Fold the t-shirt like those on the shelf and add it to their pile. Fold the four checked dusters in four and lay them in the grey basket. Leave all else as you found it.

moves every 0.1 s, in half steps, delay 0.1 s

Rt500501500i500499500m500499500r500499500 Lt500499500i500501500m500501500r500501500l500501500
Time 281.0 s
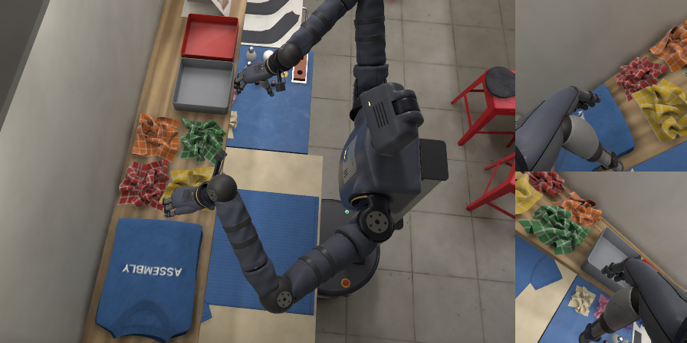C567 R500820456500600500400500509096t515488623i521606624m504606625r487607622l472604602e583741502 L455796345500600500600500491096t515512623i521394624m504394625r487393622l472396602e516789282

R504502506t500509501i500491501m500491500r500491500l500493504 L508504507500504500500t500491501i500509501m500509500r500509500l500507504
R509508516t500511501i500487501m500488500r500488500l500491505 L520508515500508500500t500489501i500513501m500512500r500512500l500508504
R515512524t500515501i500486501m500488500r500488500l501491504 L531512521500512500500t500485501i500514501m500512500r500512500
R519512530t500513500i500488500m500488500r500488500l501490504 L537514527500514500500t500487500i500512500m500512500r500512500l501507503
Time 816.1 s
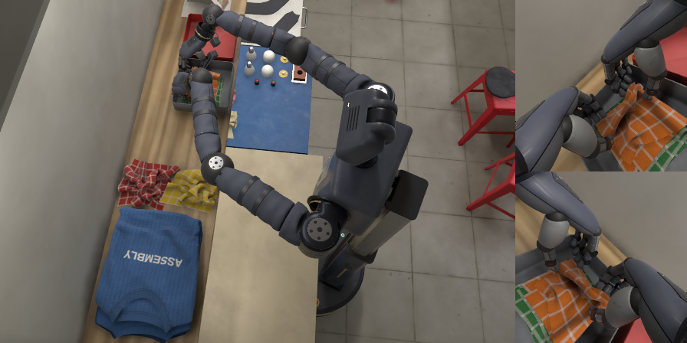C567 R446832487511598482404505472030t515525625i521569625m504569625r487569622l473571609e537797482 L444832466514598516588495454030t515476624i521431625m504431625r487430622l473429609e475783367

R496486499 L496486499
R496482501499500502500 L496480499
R496478501 L496478499501500503500
R498476499499500502500 L498476499
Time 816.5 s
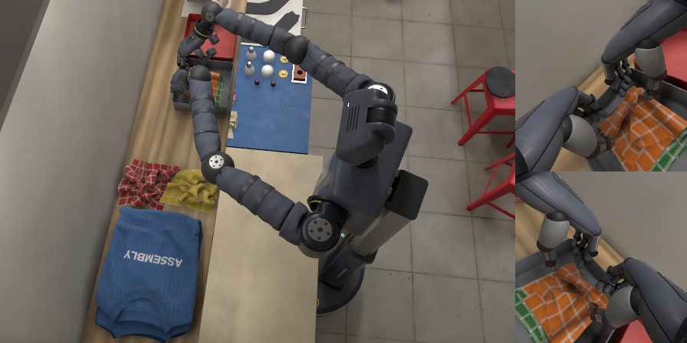C567 R445828487510598481404504472030t515525625i521569625m504569625r487569622l473571609e536795481 L443828466514598516588495454030t515476624i521431625m504431625r487430622l473429609e475782367

R503474499499500504500 L500474500501500503500
R506472500499500504500e514490513 L504472499503500503500
R509468499498500506500 L509470499502500505500e494480492
R511466499497500508500 L511466498502500505500e494476492
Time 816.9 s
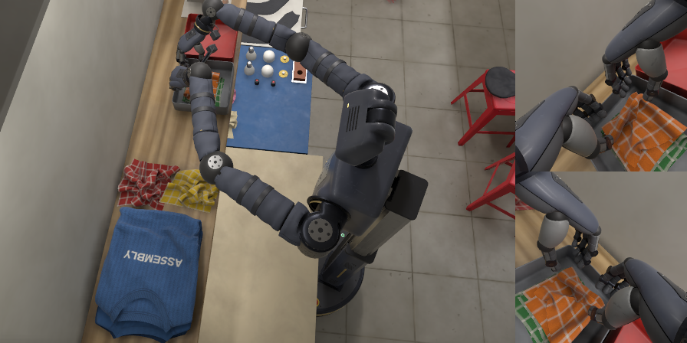C567 R445823487507598481404502472030t515525625i521569625m504569625r487569622l473571609e537793483 L443823466511598518589498454030t515476624i521431625m504431625r487430622l473429609e474779366

R511468498497500508500 L511466498504500506500e494478487
R511470498498500506500 L511470498504500508500
R509472499499500504500 L509474499
R506480500499500504500 L506480500501500503500
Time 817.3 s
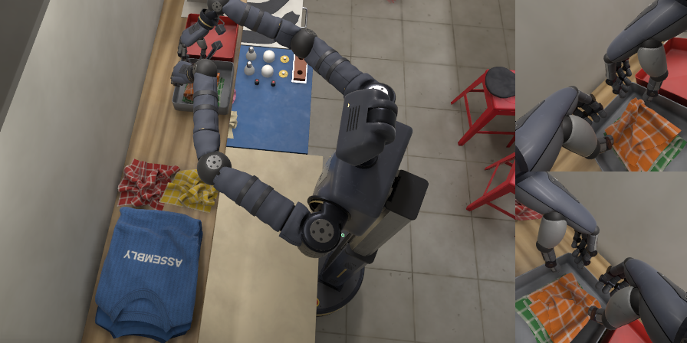C567 R448815487502598479404496472030t515525625i521569625m504569625r487569622l473571609e541792486 L445816466506598520589504454030t515476624i521431625m504431625r487430622l473429609e473775364

R504490499 L503488499
hold
L500500500
hold
hold
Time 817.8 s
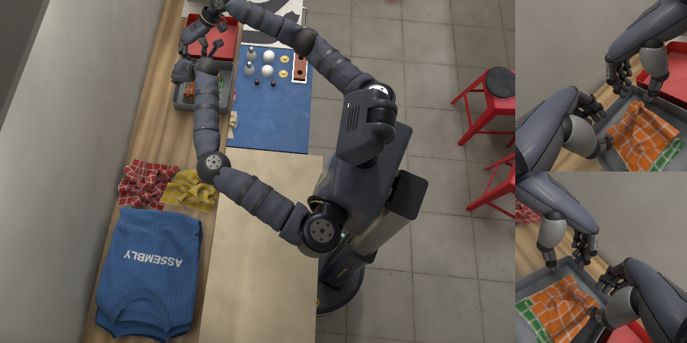C567 R448814487501598479404495472030t515525625i521569625m504569625r487569622l473571609e543792487 L446814466506598520589505454030t515476624i521431625m504431625r487430622l473429609e473773363

hold
R503500499502502501500t500504499i500499500r500498500l500498500 L507496486499502502500l500499500
R503500497504504501500t500510498i500496499m500498499 L512494470497504501500
R506500494504506501500t500504499i500499500m500499500 L512490458497504501500
R507498492504508501500t500508498i500497499m500498499 L516488453497506501500
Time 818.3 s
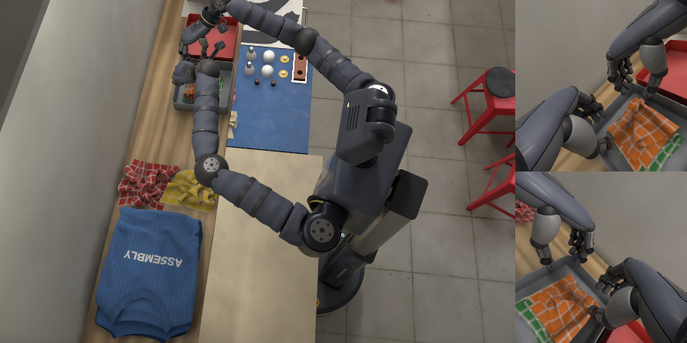C567 R449814487500598480404495473025t515528624i521568625m504569625r487568622l473570609e544793488 L447813463505598519588505452030t515476624i521431625m504431625r487430622l473428609e471773360

R507498492504508501500t501511497i500495499m500497499 L518486447495506502500
R509498492506508502500t501512497i500494499 L519486445495506502500
R508500494506508502500t501507498 L521488444495508502500
R508500490504508501500t499488503i500503501m500501501 L521490444495508502500e485482446
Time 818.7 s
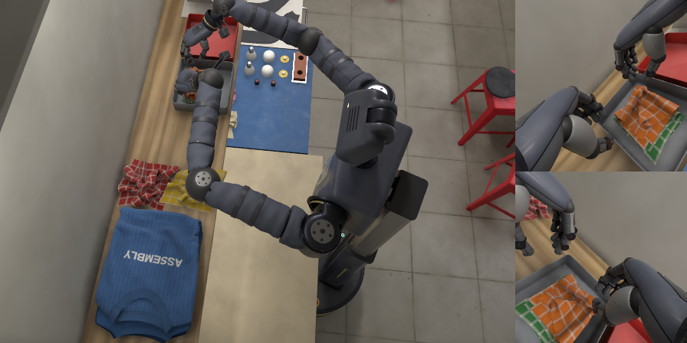C567 R450814485498599484402495479010t516540621i521563624m504566624r487567622l473569609e548794490 L450810452504599517586505449030t515476624i521431625m504431625r487430622l473428609e466770349

R508502488504508501500 L521490446496508501500
R508504484506508500500t499487503 L522490448496508501500
R508510477506510500500 L521492452495508502500
R508514475506510502500 L519492456495508502500
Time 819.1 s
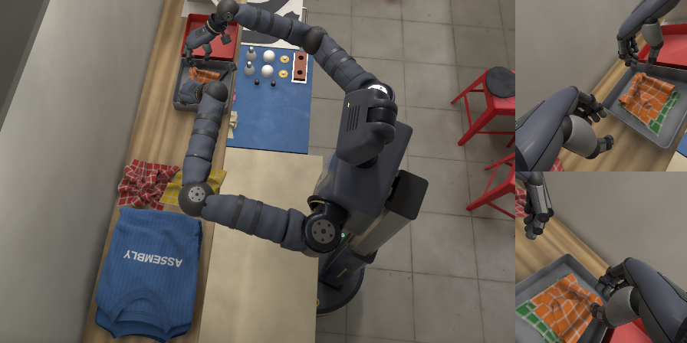C567 R452814482496599488401495485022t515529624i521565625m504566625r487567622l473569609e551795492 L455808439503599513582505443030t515476624i521431625m504431625r487430622l473428609e463768338

R509516474506510502500 L521494463495506502500
R508518469506510500500 L522496467495506502500
R508522469506510500500 L522498467495508502500
R507524468506510500500 L522498467496508501500
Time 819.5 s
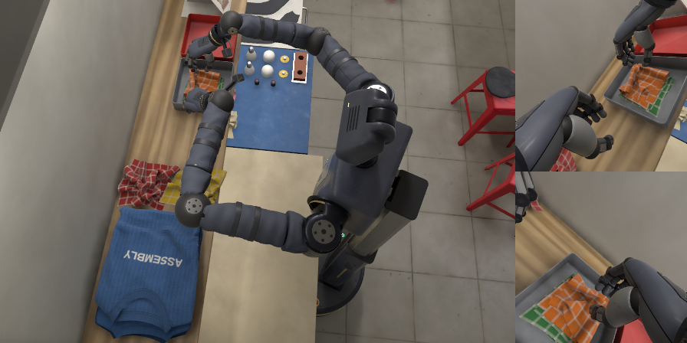C567 R453818477495600493400494492024t515527624i521566625m504567625r487567622l473569609e554798493 L460807431501599510579505439030t515476624i521431625m504431625r487430622l473428609e462766331

R507524468504508499500 L522498467494508500500
R506526470504506499500 L522498467493508502500
R504524476504506501500 L523498470493508502500e501488479
R503522480502506501500 L522498472493508502500e501488479
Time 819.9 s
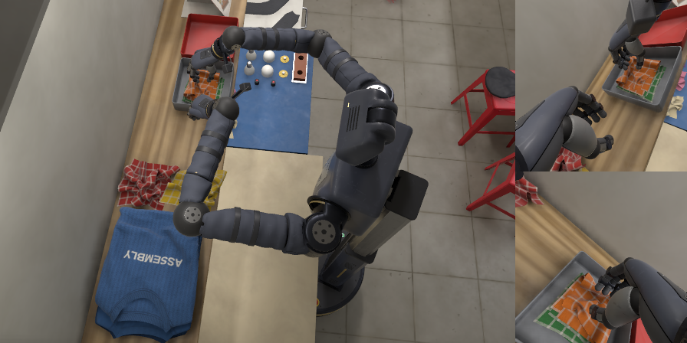C567 R455823470495600497400495499024t515527624i521566625m504567625r487567622l473569609e555801493 L464807423500600506575504434030t515476624i521431625m504431625r487430622l473428609e461765325

R503524486503504499500 L522498472495508502500e501492479
R502524488503504499500 L522498474496508501500
R501524490 L519498475496508501500
R501526490500502500500 L518498479496506501500
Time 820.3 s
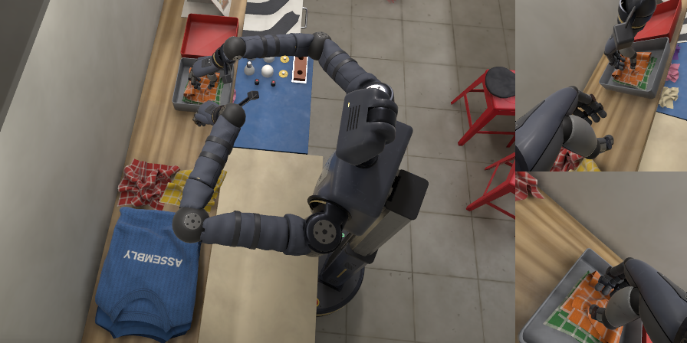C567 R455828467495600500400495502024t515527624i521566625m504567625r487567622l473569609e555803492 L469806417499600502571502429030t515476624i521431625m504431625r487430622l473428609e462764321

R503526492502502501500 L517498481495506502500
R502524494502502501500 L516500484495506502500
R501520496 L513500487496504501500
R501514496500502500500 L508498488498502499500
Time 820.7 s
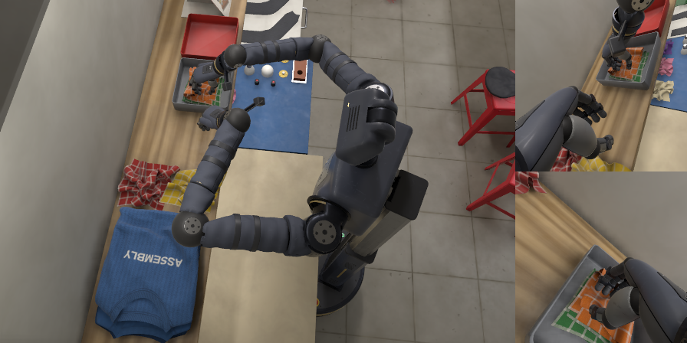C567 R455834465494600501400494504024t515527624i521566625m504567625r487567622l473569609e556806491 L473806412497600499567501426030t515476624i521431625m504431625r487430622l473428609e462763318

R499506497
R499502497
L500500500
hold
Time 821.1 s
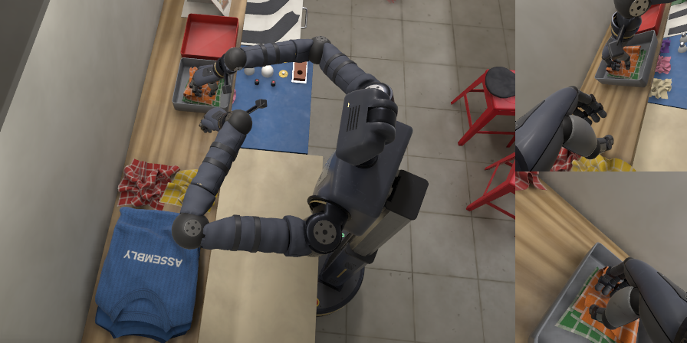C567 R455836464494600501400494505024t515527624i521566625m504567625r487567622l473569609e556807491 L474806411498600498567500425030t515476624i521431625m504431625r487430622l473428609e462763317

Rt500502500i500499500m500498500r500498500l500498500
R499502502501500504500t500505499m500499500r500494500l500494500
R497506501501500509500t500502500m500498500r500498500l500498500
R497508501501500509500t500506499i500498500r500496500l500496500
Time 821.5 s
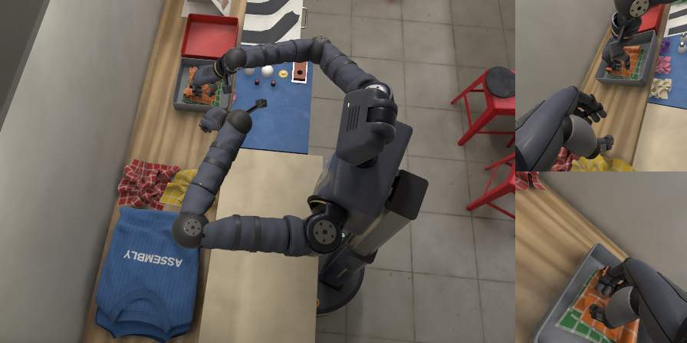C567 R455836465493600501400493505021t515529624i521565625m504565625r487565622l472567609e556807491 L474806411498600498567500425030t515476624i521431625m504431625r487430622l473428609e462763317

R497510501499500508500t500499500i500499500r500502500l500502500
R496510501t500505499i500498500m500499500r500497500l500497500
R497510501t500497501i500501500r500502500l500502500
R498508499
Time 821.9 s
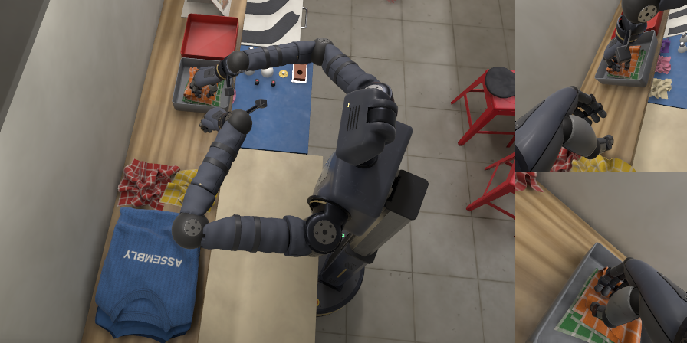C567 R454838465488599501401488505017t515532623i521564625m504564625r487563622l472566609e558809491 L474806411498600498567500425030t515476624i521431625m504431625r487430622l473428609e462763317

R500506500t500497501i500501500m500501500r500500499l500500499
R503504499t501505499i500497500m500499500r500495500l500495500
R504502499501500503500t501513496i500493498m500497499
R504500499501500504500t502520493i500489497m500495498
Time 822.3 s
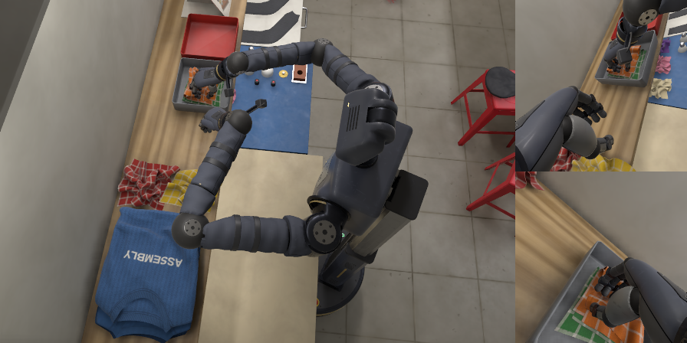C567 R454840465488599501401488505018t515531624i521564625m504564625r487563621l472564609e558810491 L474806411498600498567500425030t515476624i521431625m504431625r487430622l473428609e462763317

R504500499501500504500m500495498r500498500l500498500
R506500500
R506500500499500502500i499496499m500498500r500499500l500499500
R506500500m500498500r500499500l500498500
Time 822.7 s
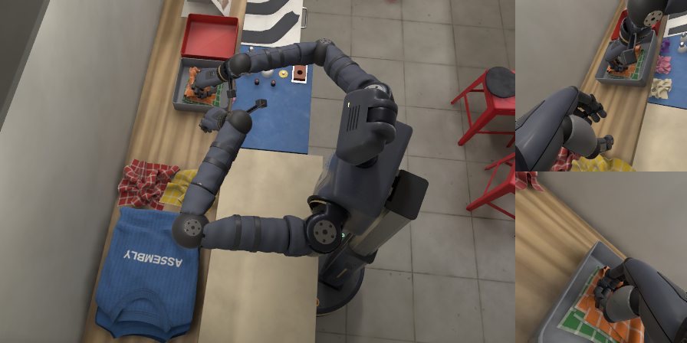C567 R455840465485599501401485505000t516547619i521556623m504559623r487558622l472561609e560810492 L474806411498600498567500425030t515476624i521431625m504431625r487430622l473428609e462763317

Rt501505498i499494498r500498500
R503500499t501506498m500498500
Ri500493498r500498500l500499500
Rm500498500
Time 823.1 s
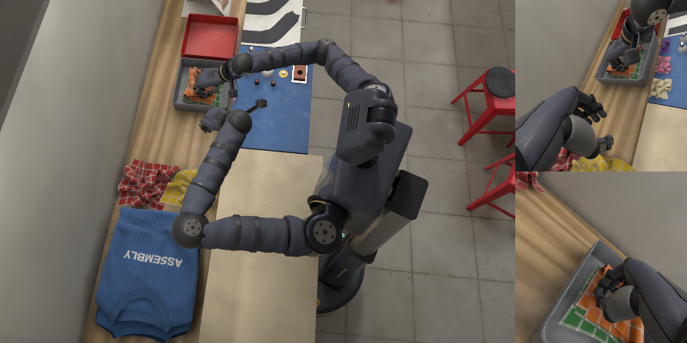C567 R456840465484599501401484505000t516547619i520556623m504557623r487557622l472559609e561811492 L474806411498600498567500425030t515476624i521431625m504431625r487430622l473428609e462763317

Rt501506498i500493498r500498500l501498500
Rt501507498i500492498m500498500
hold
Rt502508497i499492497r500499500l500498500
Rt502509497i499491497m500497500r500498500
Rt502508497l500498500
R499496502t501502499i500495498m500500499r500501500l500502500
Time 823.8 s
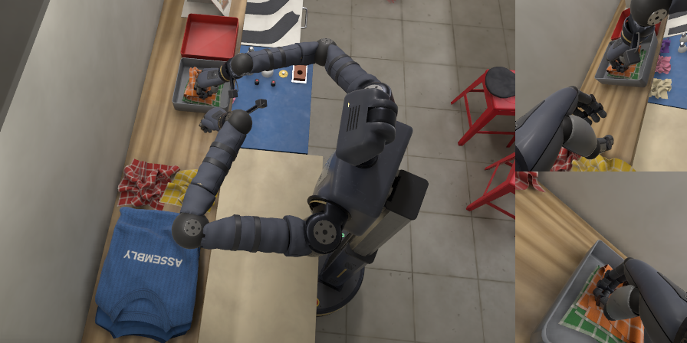C567 R456840465484599501401484505000t515548620i521556625m504555624r487554622l473556609e561811492 L474806411498600498567500425030t515476624i521431625m504431625r487430622l473428609e462763317

R499490502499500502500t500491503i500502500m500506501r500507500l500507500
R499488504501500504500t500483504i500507501m500509502r500509500l501507500
R499488504t500484504i500507501m500508502r500509500l500507500
R499492508501500504500t500489502l500505500
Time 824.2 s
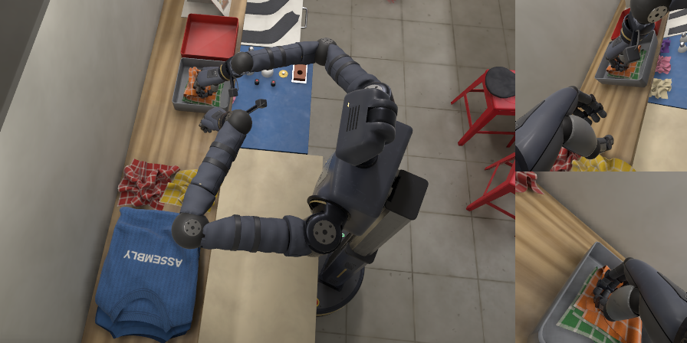C567 R456838465483599501402483505002t515541623i521558625m504559625r487559622l473560609e562810492 L474806411498600498567500425030t515476624i521431625m504431625r487430622l473428609e462763317

R495494513500500506500
R494496517499502508500
R493496521501502509500l500501500
R493498521501502509500
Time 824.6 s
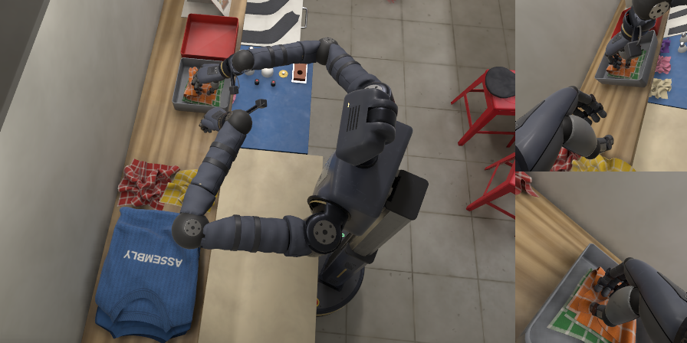C567 R455837468478598501402478505017t515531625i521563626m504563626r487564622l473565609e563810493 L474806411498600498567500425030t515476624i521431625m504431625r487430622l473428609e462763317

R493498521501502509500
R495500515499500508500
R498500512
R499502508499500502500
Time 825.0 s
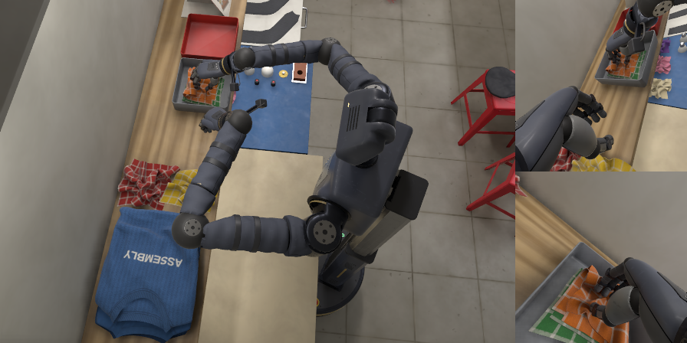C567 R453836472472596502404472506018t515531625i521563626m504563626r487564622l473566609e565811493 L474806411498600498567500425030t515476624i521431625m504431625r487430622l473428609e462763317

R499506504
R499510502
R500512500
R502512501
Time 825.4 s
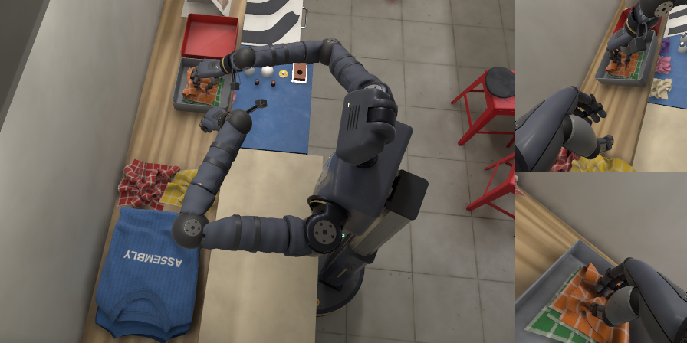C567 R453838473471596502404471506018t515531625i521563626m504563626r487564622l473566609e566812493 L474806411498600498567500425030t515476624i521431625m504431625r487430622l473428609e462763317

R502510501t500497500i500502500m500503500r500502500l500502500
R500506500501502498500
R498502499501500496500t500496500i500503500m500503500r500503500l500503500
R496500501500500494500t499494500i500503500m500503500r500503500l500503500
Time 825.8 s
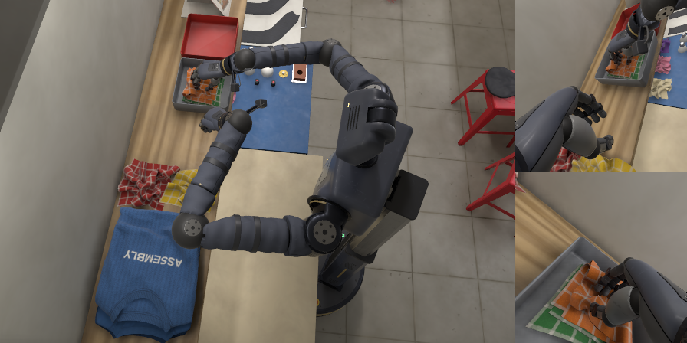C567 R453840474472596502404472506019t516531624i521565626m504565625r487565622l473567609e566812493 L474806411498600498567500425030t515476624i521431625m504431625r487430622l473428609e462763317

R496500501t499493500i500503500r500503500l500503500
R496500499499500496500t499491500i500504500m500504500r500504500l500504500
R498500499t499491501
R498500499501500498500t500490501i500505500m500504500r500505500l500505500
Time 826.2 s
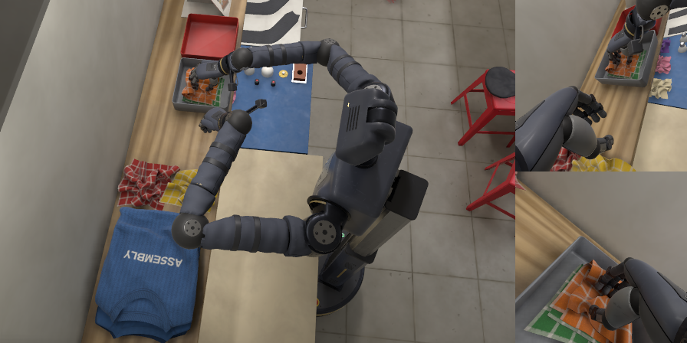C567 R452839474476597502403475506028t515526624i521568626m504568626r487569622l473571609e564812493 L474806411498600498567500425030t515476624i521431625m504431625r487430622l473428609e462763317

R498500499501500496500t500491500m500504500l500504500
R497502501t500490500i500505500m500504500r500505500l500505500
R497502501499500497500m500503500
R498500499499500497500t500491500i500504500m500504500r500504500l500504500
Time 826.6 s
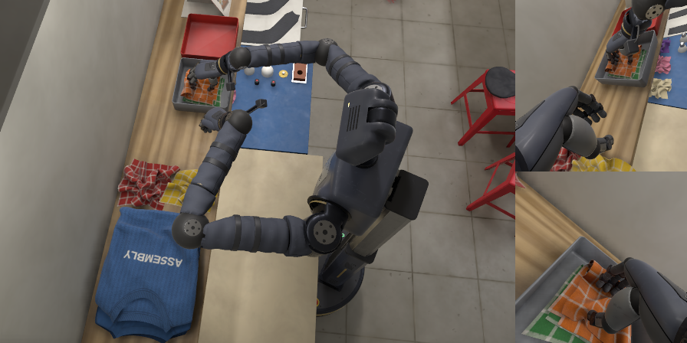C567 R451839474478597502403478506041t515518624i521573626m504573626r487574622l472576609e562811492 L474806411498600498567500425030t515476624i521431625m504431625r487430622l473428609e462763317

R498500499499500497500t501491500i500504500m500504500r500504500l500504500
R497500501499500496500t501491500i500504500m500505500r500504500l500504500
R496502501t501491500i500504500m500504500r500504500l500504500
R496502499501500498500t500492500i500504500m500504500r500504500l500504500
